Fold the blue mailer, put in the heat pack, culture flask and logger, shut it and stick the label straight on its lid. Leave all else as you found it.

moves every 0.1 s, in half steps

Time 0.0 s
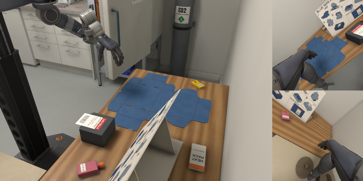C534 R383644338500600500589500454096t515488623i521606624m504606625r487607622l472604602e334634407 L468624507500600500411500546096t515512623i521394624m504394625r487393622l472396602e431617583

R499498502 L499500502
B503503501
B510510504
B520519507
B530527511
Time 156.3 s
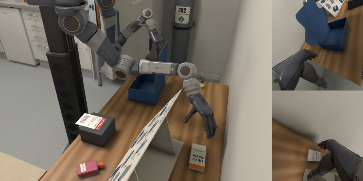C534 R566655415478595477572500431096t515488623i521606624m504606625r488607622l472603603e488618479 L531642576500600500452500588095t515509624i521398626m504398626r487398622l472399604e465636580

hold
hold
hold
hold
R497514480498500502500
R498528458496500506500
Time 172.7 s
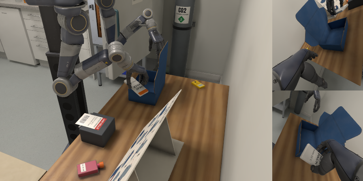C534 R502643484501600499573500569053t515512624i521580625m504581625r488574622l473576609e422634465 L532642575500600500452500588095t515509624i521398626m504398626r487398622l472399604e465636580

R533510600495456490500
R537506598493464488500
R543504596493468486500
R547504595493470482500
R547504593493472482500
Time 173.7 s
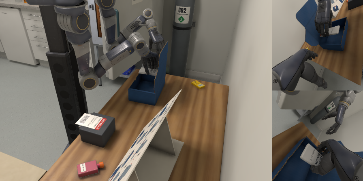C534 R521646523523597492532500595053t515512624i521580625m504581625r488574622l473576609e442636483 L532642576500600500452500588095t515509624i521398626m504398626r487398622l472399604e465636580

hold
hold
hold
R498500498
hold
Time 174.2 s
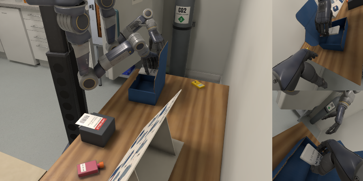C534 R521646523523597492532500595053t515512624i521580625m504581625r488574622l473576609e442636483 L532642576500600500452500588095t515509624i521398626m504398626r487398622l472399604e465636580

hold
hold
R500534500
R500568500
R498576498
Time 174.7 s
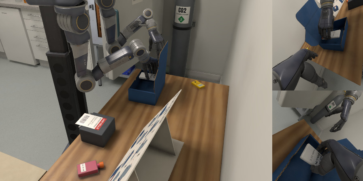C534 R522656523523597492533500595053t515512624i521580625m504581625r488574622l473576609e439636479 L532642576500600500452500588095t515509624i521398626m504398626r487398622l472399604e465636580

R496568498
R496560498
R498550500
R498536500
R498524500
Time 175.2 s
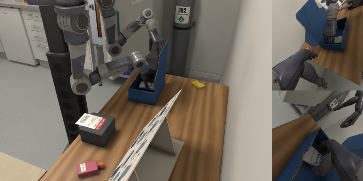C534 R521670523523597492533500595053t515512624i521580625m504581625r488574622l473576609e435636473 L532642576500600500452500588095t515509624i521398626m504398626r487398622l472399604e465636580

R498512500
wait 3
Rt500508500i500495500m500497500
Rt500499500i500499500m500499500
Rt500498500i500501500m500501500r500502500l500502500
Rt500498500i500503500m500503500r500503500l500503500
Rt500497500i500504500m500505500r500505500l500505500
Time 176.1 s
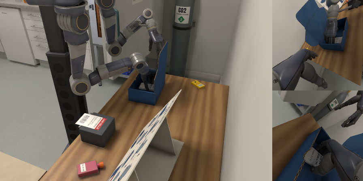C534 R521671523523597492533500595057t515509624i521581625m504582625r488576622l473577609e435636472 L532642576500600500452500588095t515509624i521398626m504398626r487398622l472399604e465636580

Rt500494500i500507500m500507500r500511500l500511500
R498500500t500495500m500505500r500512500
Rt500497500
hold
Rt500501500
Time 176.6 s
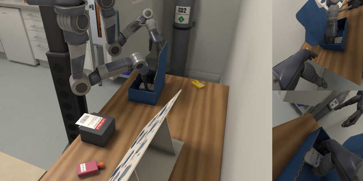C534 R521671523523597492533500595069t515505624i521588625m504589625r488589622l473588609e435636472 L532642576500600500452500588095t515509624i521398626m504398626r487398622l472399604e465636580

hold
hold
R498474498
R496432494
R495404490500502500500
R491400482500504502500
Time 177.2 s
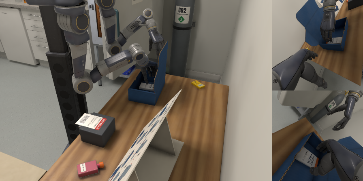C534 R521656521523597492533500594068t515505624i521588625m504589625r488589622l473588609e437636475 L532642576500600500452500588095t515509624i521398626m504398626r487398622l472399604e465636580

R482420461502514506500
R467452432503526512500
R456480412505534516500
R453496405505538518500
R455502406505540518500
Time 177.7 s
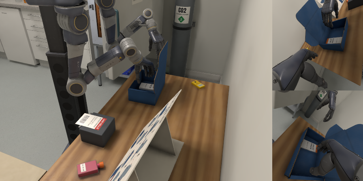C534 R510647500508599492559502581068t515505624i521588625m504589625r488589622l473588609e432636470 L532642576500600500452500588095t515509624i521398626m504398626r487398622l472399604e465636580

R459504406505542516500e446488451
R465504410503542512500e446486455
R470502418502540508500
R476502427502540506500
R481502433500538506500
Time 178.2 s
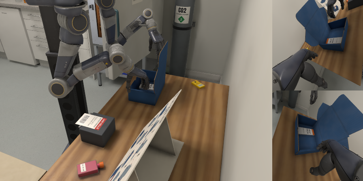C534 R502648477496600495585506552068t515505624i521588625m504589625r488589622l473588609e417632460 L532642575500600500452500588095t515509624i521398626m504398626r487398622l472399604e465636580

R485502437500536504500
R485502439500536504500
R483502439500536504500
R483500437500536502500
R483500435500536502500e478490503
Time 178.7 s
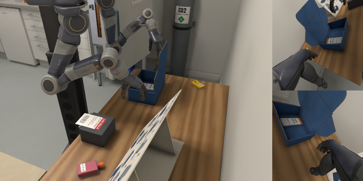C534 R498648460491600498598509519068t515505624i521588625m504589625r488589622l473588609e409629461 L532642576500600500452500588095t515509624i521398626m504398626r487398622l472399604e465636580

R483502435500536500500e482492505
R483502435498536500500e483496513
R481500435498536500500
R481500433500536498500
R481500431498536498500
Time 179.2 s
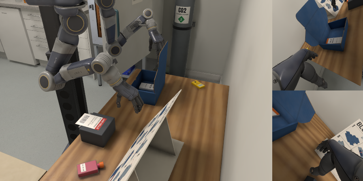C534 R493649441492600501598508484068t515505624i521588625m504589625r488589622l473588609e406628465 L532642576500600500452500588095t515509624i521398626m504398626r487398622l472399604e465636580

R481498431498536498500
R479498431498536498500
R479500431498536498500
R479500431498534496500e517510511
R479500433498536496500e520510509
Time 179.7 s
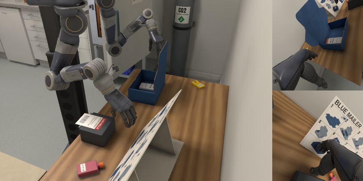C534 R488649422495600503587505452068t515505624i521588625m504589625r488589622l473588609e410630470 L532642575500600500452500588095t515509624i521398626m504398626r487398622l472399604e465636580

R475502433498536498500e525510511
R470504430498536498500
R462506430496536498500
R451510431496536498500
R443514433498536498500
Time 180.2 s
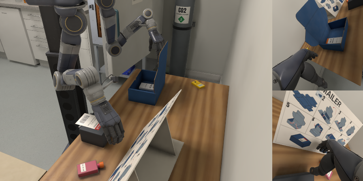C534 R478651402498600502565503424068t515505624i521588625m504589625r488589622l473588609e417633473 L532642575500600500452500588095t515509624i521398626m504398626r487398622l472399604e465636580

R435518433498536498500
R429522430496536500500e510504503
R427522430496536500500e506502496
R427522432496536498500
R445516449498528500500
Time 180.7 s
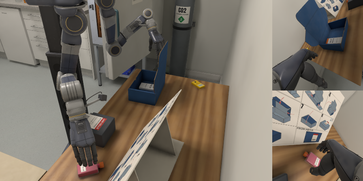C534 R459657383500600501535501407068t515505624i521588625m504589625r488589622l473588609e419634473 L532642575500600500452500588095t515509624i521398626m504398626r487398622l472399604e465636580

R473506477498512500500
R494500496498502500500
hold
hold
hold
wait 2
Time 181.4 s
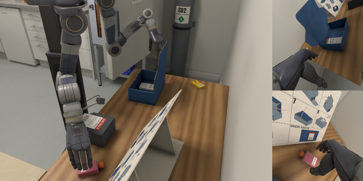C534 R458658382500600500533500406068t515505624i521588625m504589625r488589622l473588609e419633472 L532642575500600500452500588095t515509624i521398626m504398626r487398622l472399604e465636580

hold
R500534500500494500500
R502566496500488500500
R502564496500490500500
R498548498
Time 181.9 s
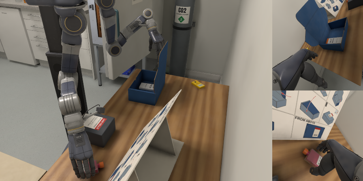C534 R458670381500600500539500408068t515505624i521588625m504589625r488589622l473588609e420634475 L532642575500600500452500588095t515509624i521398626m504398626r487398622l472399604e465636580

R498526500
hold
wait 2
R498500500t500505500i500495500m500495500r500495500l500495500
hold
Ri500495500m500495500r500495500l500495500
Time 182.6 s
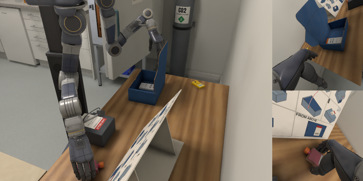C534 R458672381500600500539500408062t515508625i521585625m504585625r488585622l473584609e421634476 L532642575500600500452500588095t515509624i521398626m504398626r487398622l472399604e465636580

Rt500504500i500495500m500495500r500495500l500495500
Rt500504500i500495500m500495500r500495500l500495500
Rt500504500i500495500m500495500r500495500l500495500
Rt500504500i500495500m500495500r500495500l500495500
Rt500504500i500495500m500495500r500495500l500495500
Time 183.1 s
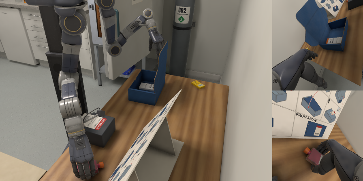C534 R458672381500600500539500408049t515514624i521578625m504578626r488578622l473577609e421634476 L532642575500600500452500588095t515509624i521398626m504398626r487398622l472399604e465636580

Rt500504500i500495500m500495500r500495500l500495500
Rt500499500i499500500m500495500r500495500l500495500
Ri500501500m500494500r500495500l500495500
Rt501505499i500497499m500499499r500496500l500499500
Rt501513498i500494499
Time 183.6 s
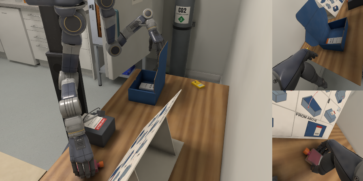C534 R458672381500600500539500408046t515513625i521576625m504572626r488571622l473570609e421634476 L532642575500600500452500588095t515509624i521398626m504398626r487398622l472399604e465636580

Rt501517498i500492499m500500499
Rt500515498m500498499r500498499
Ri500492499m500496499r500497499l499499500
Rt499513498
hold
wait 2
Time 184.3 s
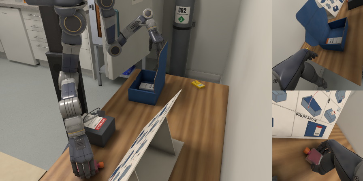C534 R458672381500600500539500408044t515516624i521575625m504574625r488572622l472570609e421634476 L532642575500600500452500588095t515509624i521398626m504398626r487398622l472399604e465636580

R502476502500498500500
R508434506500496500500
R525416521500488500500
R546430542502478500500
R559448559502470500500
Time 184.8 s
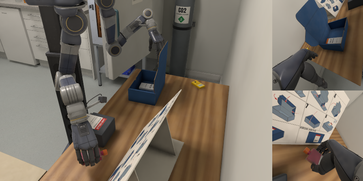C534 R464657385500600501547501412044t515516624i521575625m504574625r488572622l472570609e418633472 L532642575500600500452500588095t515509624i521398626m504398626r487398622l472399604e465636580

R567458567502464502500
R563464569502464502500
R556470571504464502500
R549476569504464502500t498514498m501497500
R541482568502464502500
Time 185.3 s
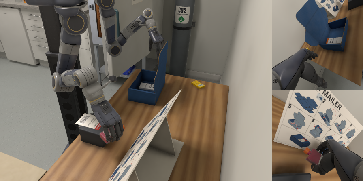C534 R481648404497600502574504433044t515516624i521575625m504574625r488572622l472570609e416632469 L532642575500600500452500588095t515509624i521398626m504398626r487398622l472399604e465636580

R532488570502464502500
R526494571502464502500
R523496569502464502500
R519498569502464502500
R518500571502464504500
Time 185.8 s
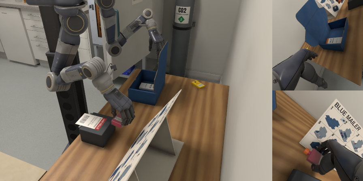C534 R489646424493600501593507463044t514516624i521575625m504574626r488572622l472570609e410630467 L532642575500600500452500588095t515509624i521398626m504398626r487398622l472399604e465636580

R517500569502464504500
R518500571504462502500
R518500573504462502500
R518498577502460502500
R518498581500458502500
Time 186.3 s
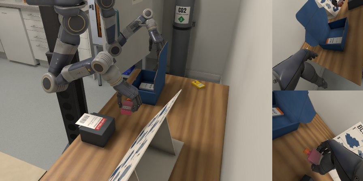C534 R494647444490599500599510500044t514516624i521575625m504574626r488572622l472570609e409629463 L532642575500600500452500588095t515509624i521398626m504398626r487398622l472399604e465636580

R520498585502454500500e517504479
R521498589502450498500e525508481
R523498593502448498500t500514498e535512490
R523496595502446496500
R525498595502444494500
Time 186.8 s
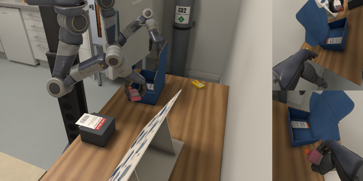C534 R500646469492600496588509547044t514516624i521575625m504574626r488572622l472570609e417632460 L532642575500600500452500588095t515509624i521398626m504398626r487398622l472399604e465636580

R529498594502442494500
R533500592502444494500
R539502590500444494500
R542500586500444494500
R542500586500444492500
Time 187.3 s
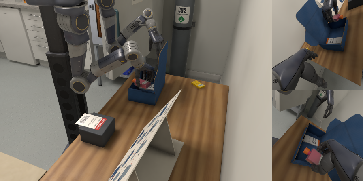C534 R511647495500600494551505586044t514516624i521575625m504574626r488572622l472570609e438636479 L532642576500600500452500588095t515509624i521398626m504398626r487398622l472399604e465636580

R533500566500456494500
R513498529500480496500
hold
hold
R498498498t501514498
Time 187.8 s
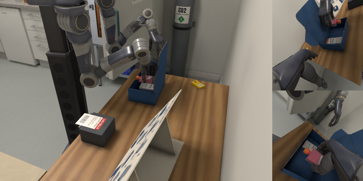C534 R515647503504600495533504594044t514516624i521575625m504574626r488572622l472570609e445635487 L532642576500600500452500588095t515509624i521398626m504398626r487398622l472399604e465636580

R500516500
R502548502
R500568502
R498570500500498500500
R496562498
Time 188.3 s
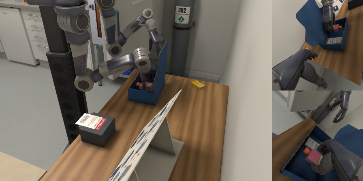C534 R516660504504600495532504595044t515516624i521575625m504574626r488572622l472570609e439636480 L532642576500600500452500588095t515509624i521398626m504398626r487398622l472399604e465636580

R498552500
R498540500
R498530500
R498518500
hold
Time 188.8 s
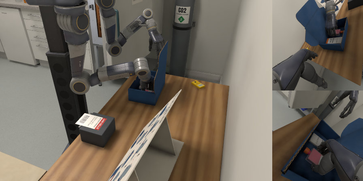C534 R516671504504600495532504595044t515516624i521575625m504574626r488572622l472570609e435636475 L532642576500600500452500588095t515509624i521398626m504398626r487398622l472399604e465636580

R498500500
hold
hold
Rt500507499i500496499m500498499r500498500 L541502484500496500500
Rt500501500i500500501m500499500r500499500 L584504470500494500500
Rt500498500i500502500m500502500r500502500l500502500 L600506465500494500500
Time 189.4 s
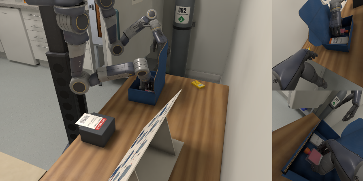C534 R516671504504600495532504595045t515515624i521575625m504574625r487572622l472570609e435636475 L541643572500600500450500587095t515509624i521398626m504398626r487398622l472399604e471635582

R498494500t500498500i500503500m500503500r500503500l500503500 L600506465500492500500
R496462500t500497500i500504500m500505500r500505500l500505500 L594506461500492500500
R492428500t500493500i500508500m500510500r500512500l500512500 L591510453500494498500
R490416497500504500500t500495500l500514500 L585514444
R486416493502506502500t500498500e528498543 L577520436
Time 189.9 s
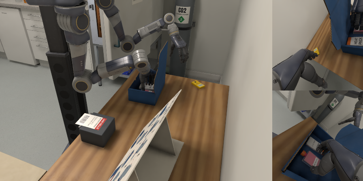C534 R515658504504600495533503594060t515508624i521583626m504583626r487583622l472583610e438636479 L567646561499600500445499584095t515509624i521398626m504398626r487398622l472399604e489629583

R481418483502512504500 L570524425498502500500
R475428477500516504500 L564528421498504500500
R483458481500512502500 L560528419498504500500
R492486494 L556530417498506500500
L558530417498506500500
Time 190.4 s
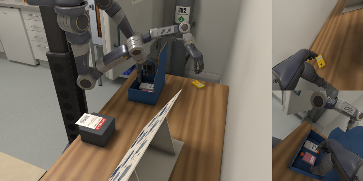C534 R511643500502600496542503591061t515509624i521584625m504585626r487585622l472587609e442636484 L586654539497600499449499586095t515509624i521398626m504398626r487398622l472399604e503621577

L554528423498504500500
L532516454
L509504484500502498500
hold
hold
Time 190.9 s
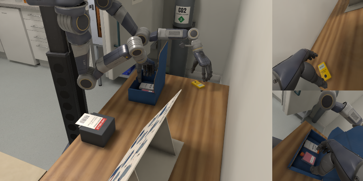C534 R511643500502600496542503591061t515509624i521584625m504585626r487585622l472587609e442636484 L593658529497600499451499587095t515509624i521398626m504398626r487398622l472399604e511614572

L502534500498498500500
L506568498500496500500
L504568498
L500550500
L498526502
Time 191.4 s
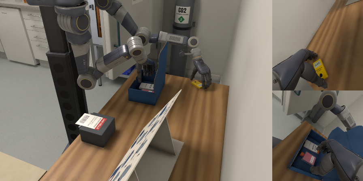C534 R511643500502600496542503591061t515509624i521584625m504585626r487585622l472587609e442636484 L595671528496600499450499586095t515509624i521398626m504398626r487398622l472399604e511614571

hold
hold
hold
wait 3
L498496500
hold
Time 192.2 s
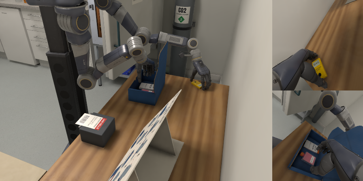C534 R511643500502600496542503591061t515509624i521584625m504585626r487585622l472587609e442636484 L595672529497600499450500586095t515509624i521398626m504398626r487398622l472399604e511614571

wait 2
Lt500495500i500503500m500504500r500505500l500504502
hold
Lt500495500i500504500m500504500r500505500l500504502
Lt500496500i500503500m500504500r500505500l500505502
Lt500495500i500504500m500504500r500505500
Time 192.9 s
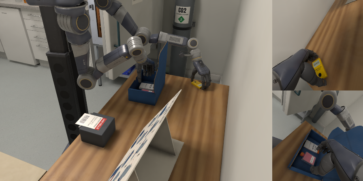C534 R511643500502600496542503591061t515509624i521584625m504585626r487585622l472587609e442636484 L595672529497600499450500586083t515502624i521404626m504403626r487405622l473406607e511614571

Lt500495500m500505500r500505500
Lt500495500i500503500m500505500r500505500l500506502
Lt500495500i500503500m500505500r500505500l500509501
Lt500495500i500503500m500505500r500505500l500508501
Lt500501500i500503500m500505500r501500500l500505500
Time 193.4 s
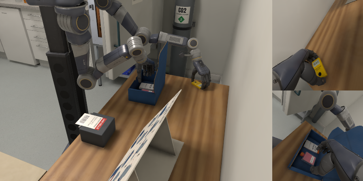C534 R511643500502600496542503591061t515509624i521584625m504585626r487585622l472587609e442636484 L595672529497600499450500586072t515497624i521408626m504410626r487411621l473416609e511614571

Lt500501500i500503500m500500499r500499500l500505500
Li500503500m500499500r500499500l500505500
Li500503500l500505500
Lt500496500i499500500m500502500r500501500l500493500
Lt500490501i500502500m500504500
Lt500485500i500505500m500505499r500502500
